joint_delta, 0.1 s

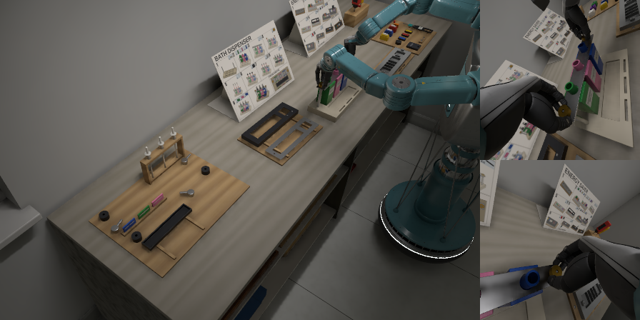R joints 105 7 -108 71 -109 97 -57, 593 -111 154, -1 -1 -100, 50 -87 0, 21, tips 17 29 124, 24 64 125, 6 65 126. L joints 89 28 -80 61 95 -57 -26, 646 133 152, 0 1 -100, -58 81 1, 22, tips 15 -28 124, 25 -65 125, 6 -64 125. Torso joints 286. Base. Camera 377 1563 1139, 29 -64 -72, -91 -42 1

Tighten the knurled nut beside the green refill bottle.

R517557490597459423412503t499498500i500502500m500503500 L526533436620330549865503t500502500i500498500m500498500 B500500500
